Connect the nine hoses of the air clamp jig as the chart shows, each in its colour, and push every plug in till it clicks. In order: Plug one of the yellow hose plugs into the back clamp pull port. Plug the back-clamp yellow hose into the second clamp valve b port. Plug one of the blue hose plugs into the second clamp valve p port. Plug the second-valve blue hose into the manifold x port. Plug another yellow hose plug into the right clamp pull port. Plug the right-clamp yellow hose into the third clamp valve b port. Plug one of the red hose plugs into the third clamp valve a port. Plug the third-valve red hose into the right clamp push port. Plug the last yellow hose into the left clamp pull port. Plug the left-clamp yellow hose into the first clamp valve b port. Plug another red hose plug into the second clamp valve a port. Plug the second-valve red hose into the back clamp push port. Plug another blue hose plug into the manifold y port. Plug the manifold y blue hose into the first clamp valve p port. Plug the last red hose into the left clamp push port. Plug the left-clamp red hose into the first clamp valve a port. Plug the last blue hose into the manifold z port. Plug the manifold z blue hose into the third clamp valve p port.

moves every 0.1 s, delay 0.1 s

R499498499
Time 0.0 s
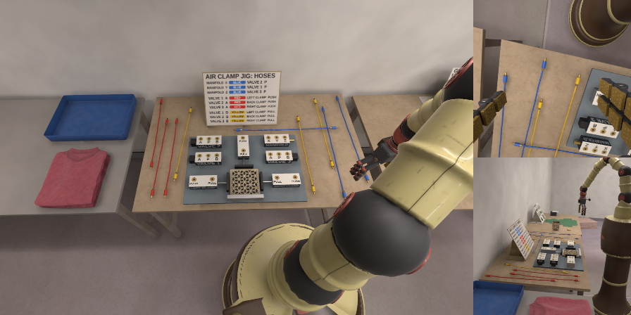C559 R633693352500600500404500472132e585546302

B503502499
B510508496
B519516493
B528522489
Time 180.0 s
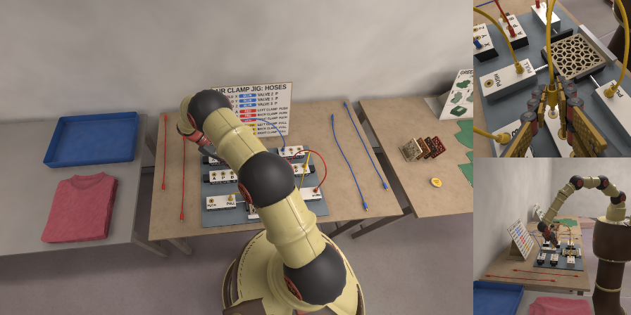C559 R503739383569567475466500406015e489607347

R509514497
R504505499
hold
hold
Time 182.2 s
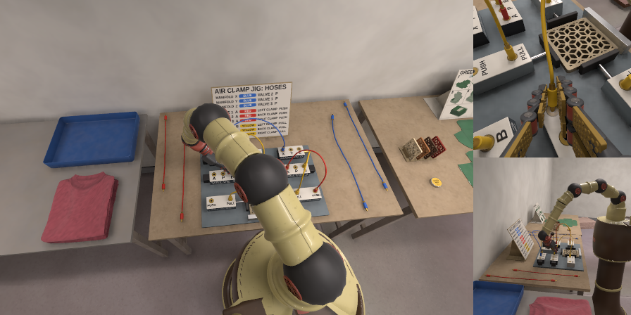C559 R502750383569567475467500406015e488618349

R495500502
R492499503
R489499504
R488501504
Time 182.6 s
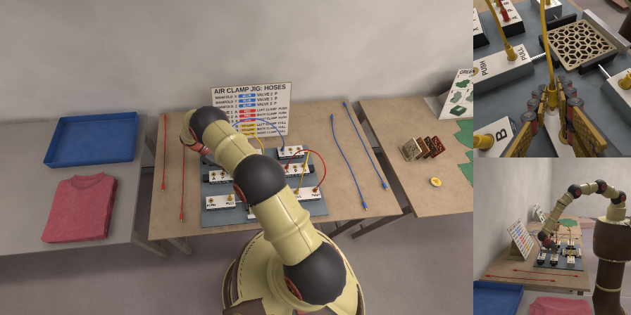C559 R498750385570566475467500406015e485620349

R491504503
R496507501
R500506499
R502507498
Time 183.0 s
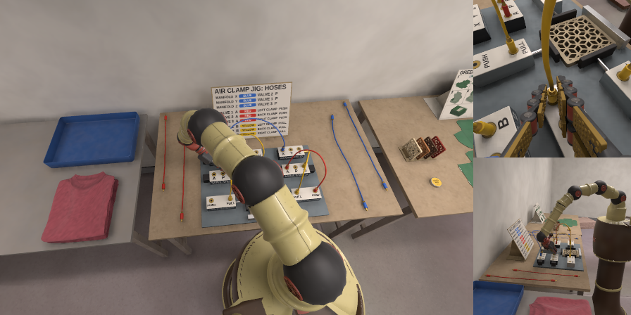C559 R497751385570567475467500406015e485622349

R503507497
R504506497
hold
hold
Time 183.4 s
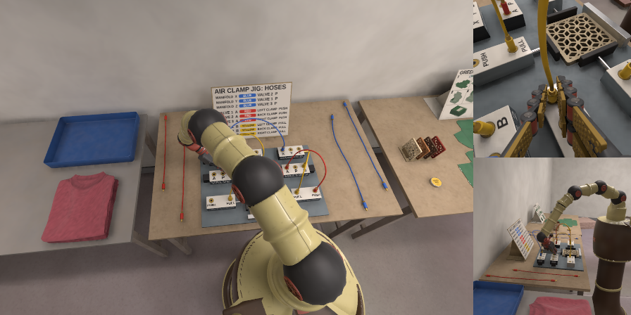C559 R497752386570567475467500406015e486622349

R503501499
R501497500
R501496500
hold
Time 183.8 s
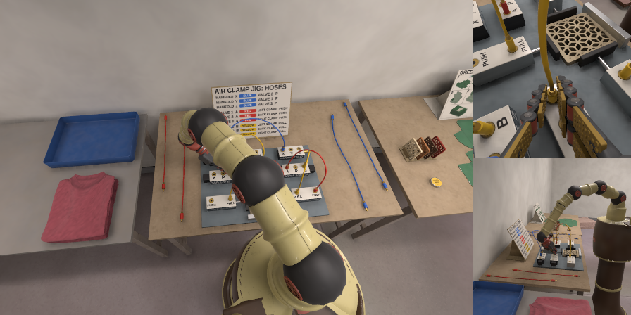C559 R498752385569568475467499406015e486621348

hold
hold
hold
hold
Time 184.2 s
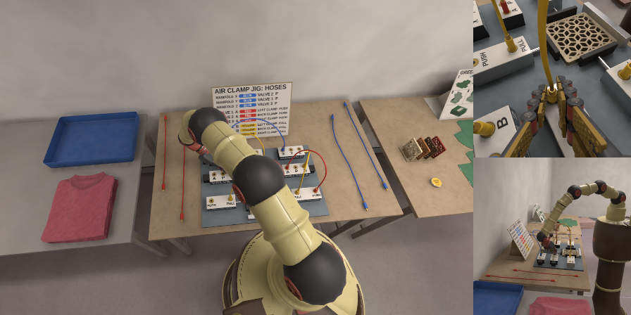C559 R498752385569568475467499406015e486621348

R501495500
hold
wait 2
R501498499500500500500
hold
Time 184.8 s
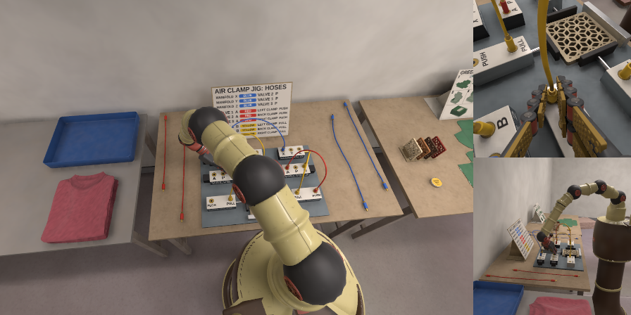C559 R498752385569568475467499406015e487620348

hold
hold
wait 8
R501498499500500500515
R501498499500500500513
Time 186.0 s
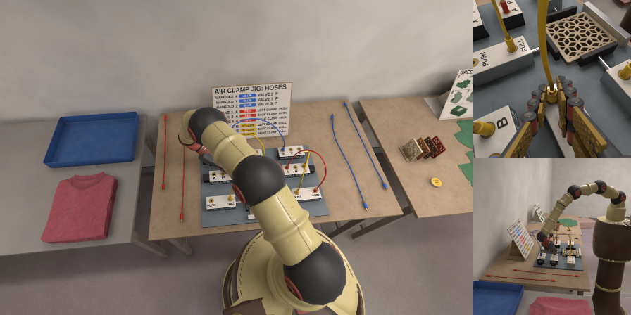C559 R498752385569568475467499406015e486621348

hold
hold
hold
hold
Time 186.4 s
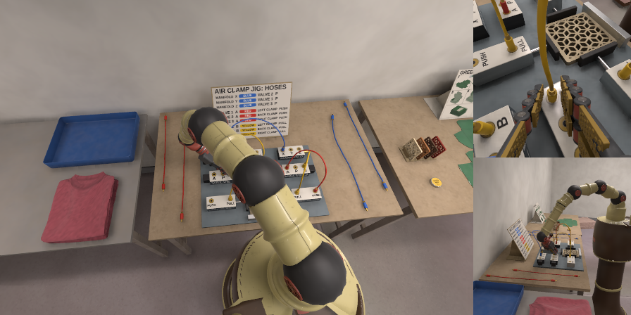C559 R498752385569568475467499406028e486621348

R501497500
R493487503
R483475506
R471461510501499500500
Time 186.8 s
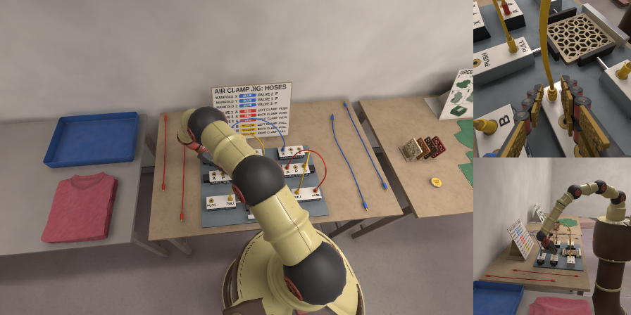C559 R493745386569568475467500406028e485619347

R464453512
R459449514500498501500
R460452513500496502500
R464458509501489505500
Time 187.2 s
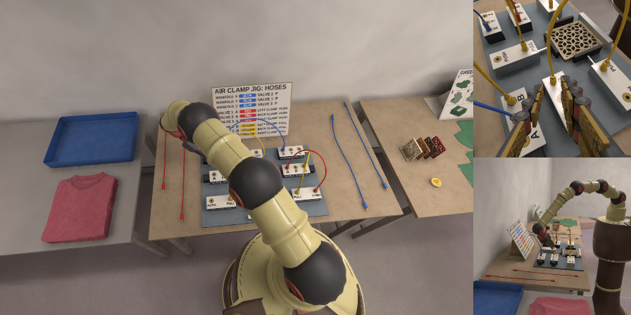C559 R476726393569570480472500404028e480611344

R468466503502481509500
R471475492501475512500
R472483482500471514500
R475492474499469515500
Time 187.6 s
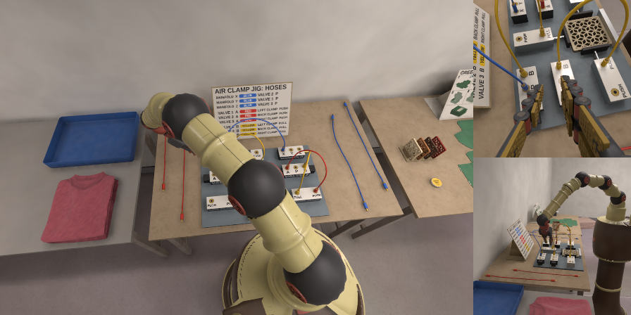C559 R465718390561580501503499400028e477591332

R478499470498469515500
R482505468495469515500
R484508467493469514500
R486509466492469514500
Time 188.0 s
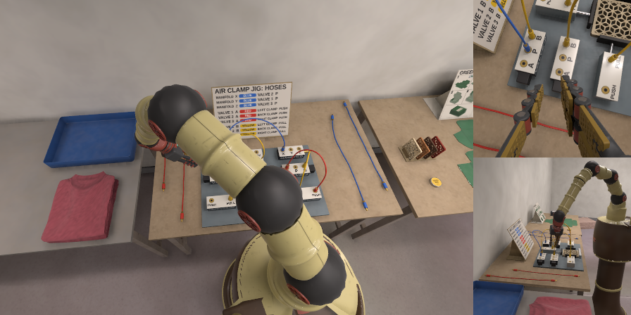C559 R456720378538591520547499412028e480575320

R486509465491469513500
R486510465489469512500
R487511465487470510500
R488512467487470509500
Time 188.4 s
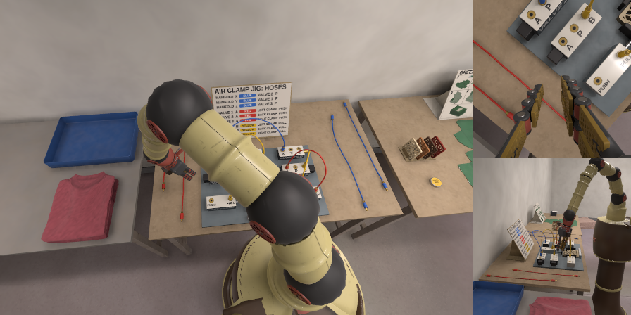C559 R449725364514598517581499441028e482568315

R488512468486470508500
R489512467486470506500
R490513467485471504500
R490517464485472503500
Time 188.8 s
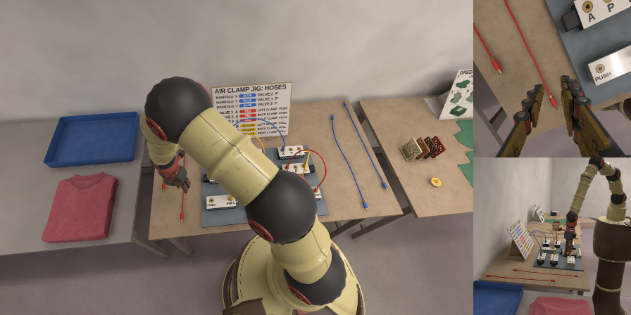C559 R444730350501600502598499481028e481569316

R489522462485473502500
R491529463489480501500
R492534470493489501500
R496532480497496500500
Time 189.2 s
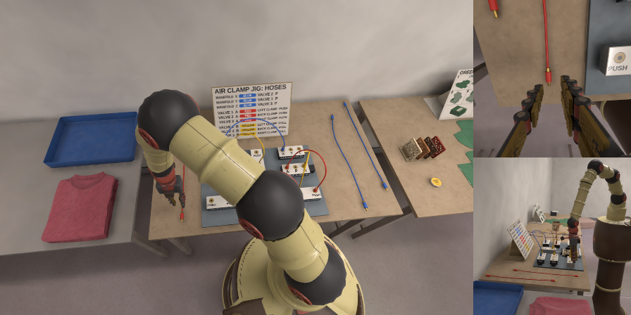C559 R440742336502599487599499510028e474579317

R499524490
R501513497499500501500
hold
hold
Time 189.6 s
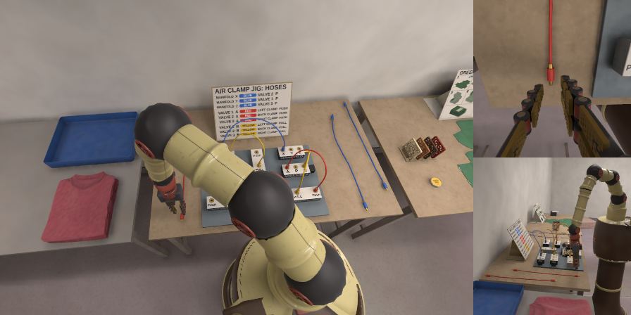C559 R439749333502599486599499512028e472584318

hold
R500513501500501500500
R499527504500502500500
R500536504500502500500
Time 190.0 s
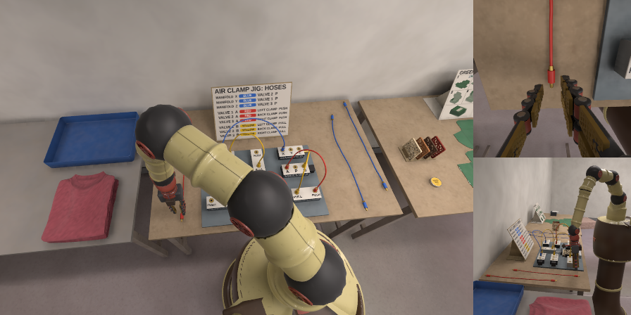C559 R438755335502599485599499510028e469590320

R499534503
R501526500
R502516499
R501506500
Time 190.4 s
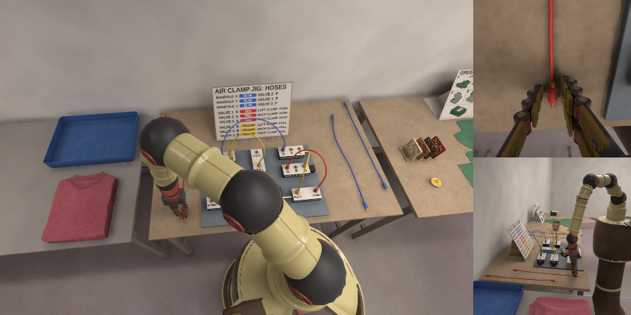C559 R439767335502599486600499509028e468600321

hold
R501501499
hold
R501501499500501500472
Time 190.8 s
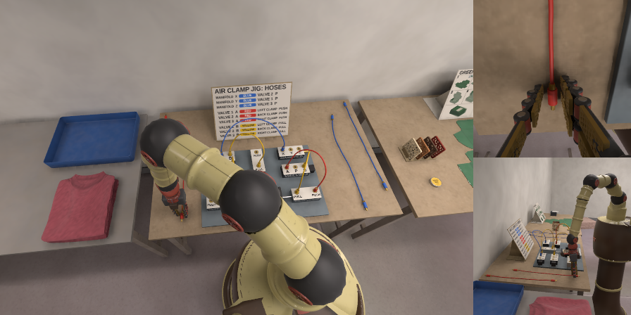C559 R438767336502599486600499509028e467601322

hold
hold
hold
hold
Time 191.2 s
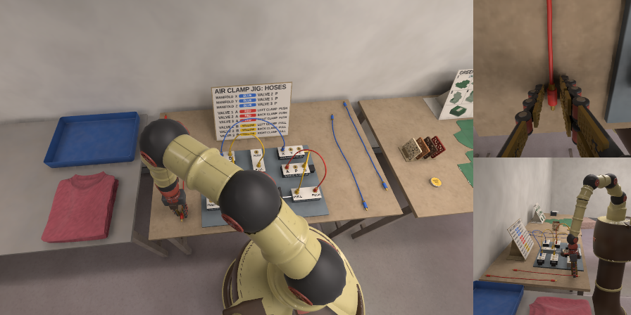C559 R438767336503599487600499508019e466601322

hold
hold
hold
R501498499
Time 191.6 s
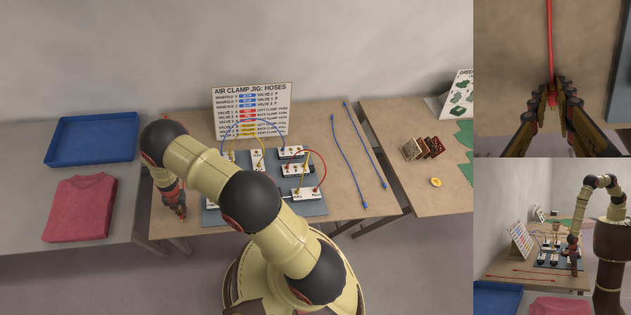C559 R438767335502599487600499508015e466601322

R500486499
R500469500
R499449502
R500436503
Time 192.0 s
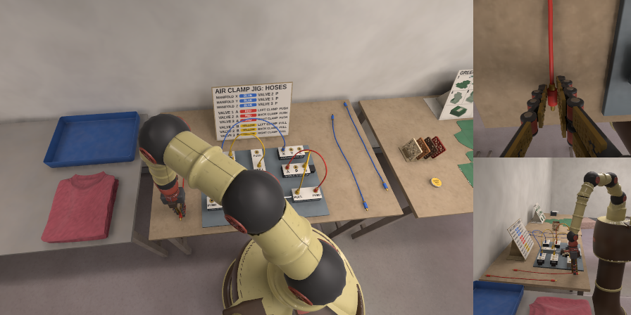C559 R438756335501599486600500508015e470591319

R498429505
R497427506
R496428507500500499500
R496428508501500499500
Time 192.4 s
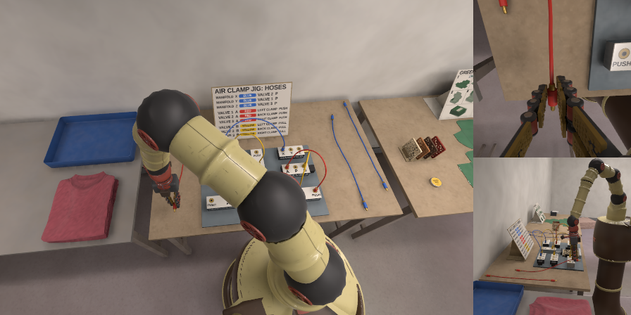C559 R436727338501599487600500508015e479569313

R496428507503500499500
R497427507504500500500
R497427506505500500500
R497428506505500500500
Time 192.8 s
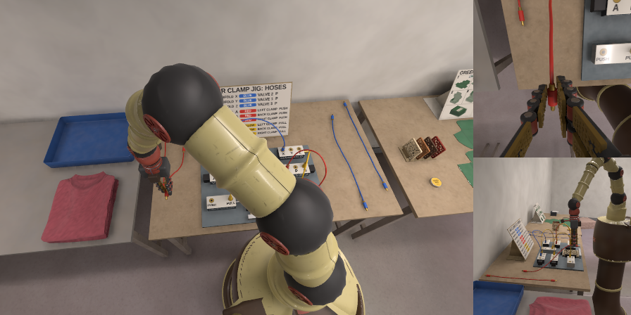C559 R434695342500600494600501508015e491551303

R497433506506500499500
R497440507506501499500
R498452506505501500500
R498462505504500500500
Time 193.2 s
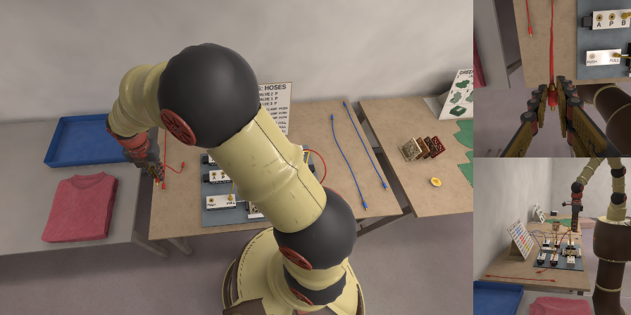C559 R433674345500600501600500507015e500540295

R498473504503500500500
R497478503
R498483501502500500500
R499484500
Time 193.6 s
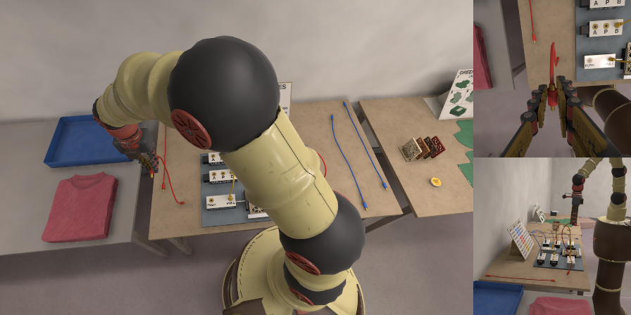C559 R431665346500600504600500507015e503537292

R499483497502500500500
R498480494502500500500
R498472490503500500500
R498463486504501500500
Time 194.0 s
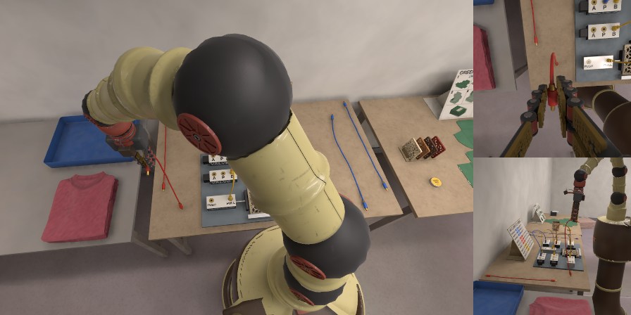C559 R430657344500600507600500507015e506534288

R497452483506501500500
R497447479506500500500
R497454475506500500500
R498471473505501500500
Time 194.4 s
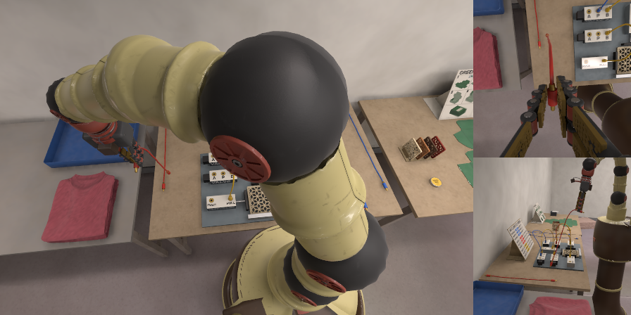C559 R428636334499599517600499506015e514528279

R498493472505501500500
R499511473506500501500
R501527474507500501500
R504537476507500501500
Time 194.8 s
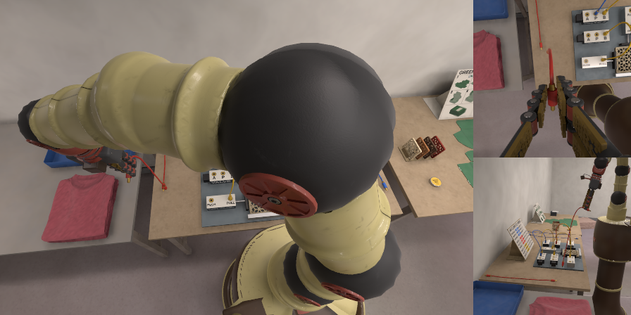C559 R427641325499597525600499505015e516527273

R507545480507500501500
R509549485508501501500e479509499
R512552492507501501500e475511501
R513552499507500501500e473515504
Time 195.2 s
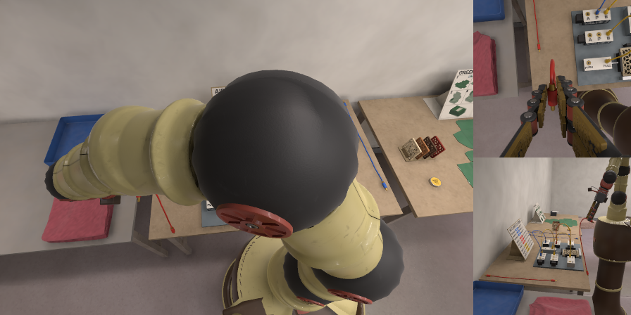C559 R430662319499593536600499504015e509531272

R516552508507500500500e472518506
R517548515508500501500
R520543524508501501500
R521536532508501501500
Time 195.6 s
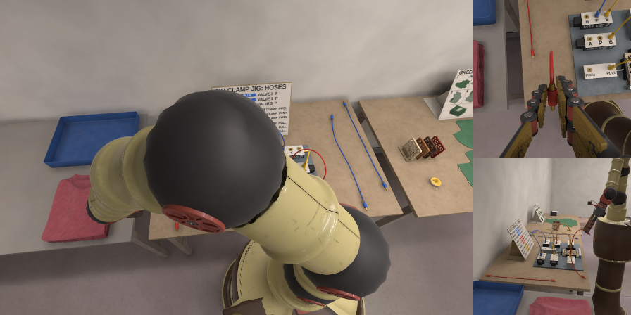C559 R436682325499589545600499504015e500538275

R523531541508500501500
R524527548509500501500
R525524553509501501500
R525522556510501501500
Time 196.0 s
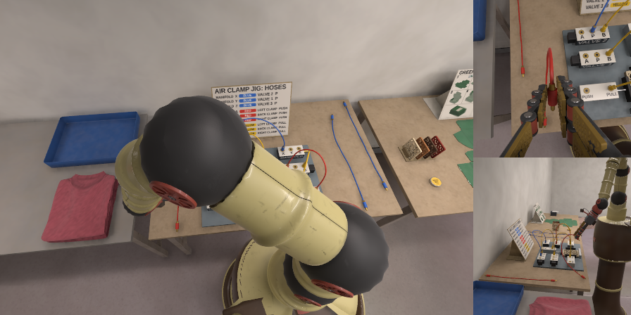C559 R445695344499584554600499503015e495547284

R525521559510500500500
R525521561510500500500
R524521561509501501500
R525522560509501501500
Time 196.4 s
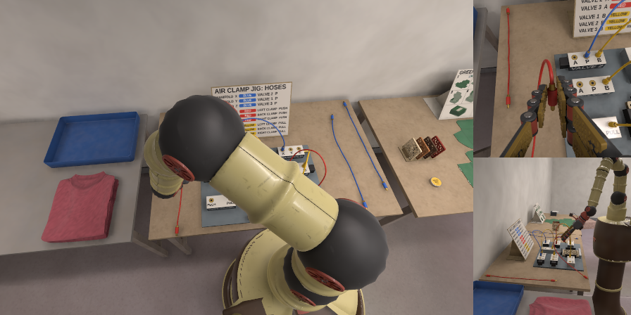C559 R456707371499576565600499502015e495559296

R524523558508500501500
R523525556507500500500
R522527554506501500500
R522530554505501500500
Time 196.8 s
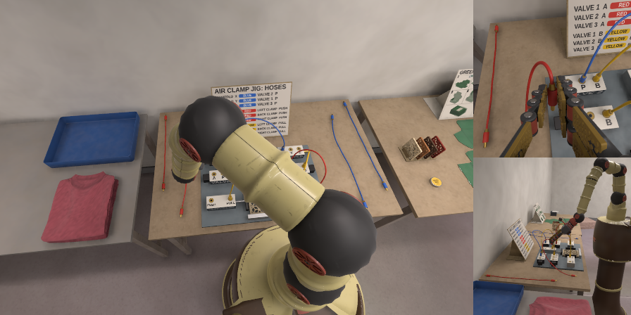C559 R463717391500571570600499501015e496573310

R522534552504500501500
R521537549503500501500
R519538540
R515536531
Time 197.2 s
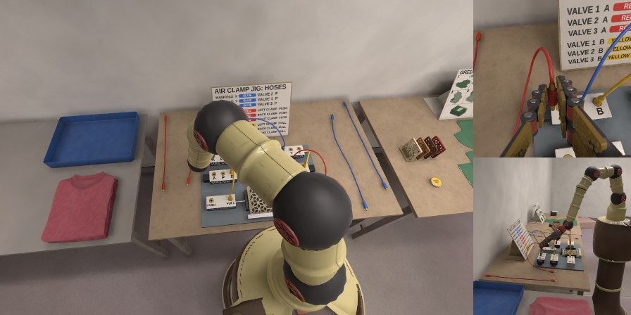C559 R471733410500569572600499501015e498591324

R511529518
R506520508
R504508502
R503501501501500500500
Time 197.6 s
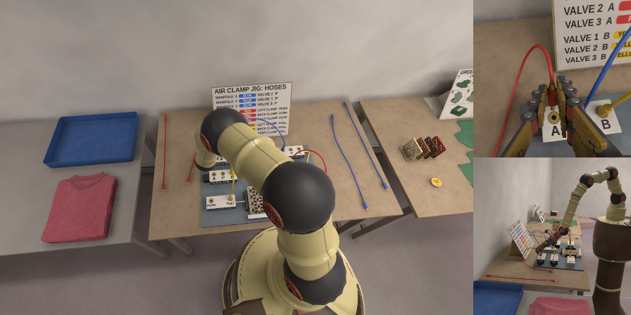C559 R473743415500569573600500501015e499600328

hold
R502498500
R501500499
R502507496
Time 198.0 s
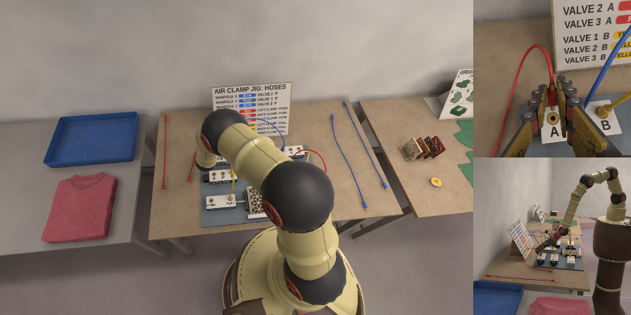C559 R473743415499568573600500501015e499601328

R502514493
R502515493
R501511497
R502506499
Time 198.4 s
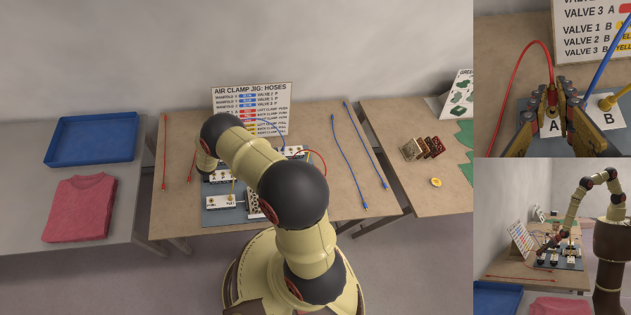C559 R473749414500568573600499501015e498605329

hold
R502502498
hold
hold
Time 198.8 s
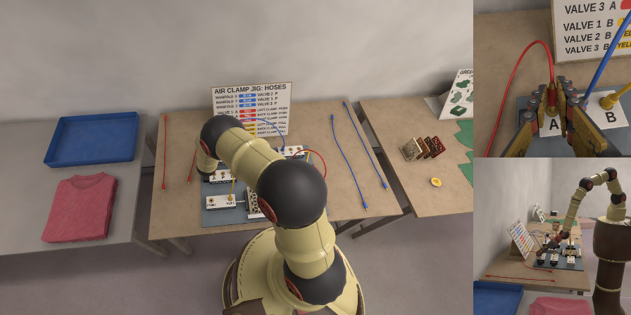C559 R473750414500569573600499501015e498606329

R502499498
R502500496
R503500492
R503499487
R503500484
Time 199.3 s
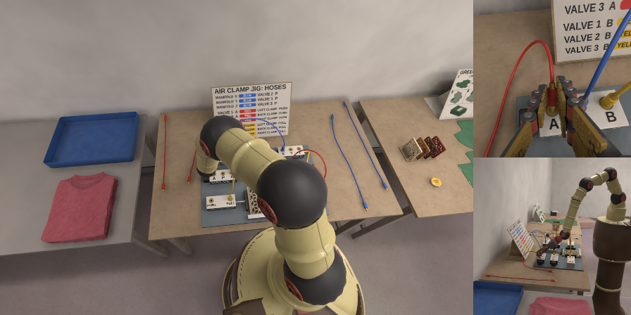C559 R473750412499567574600500501015e497606327

R503502484
R504505486
R504509488
R504513491
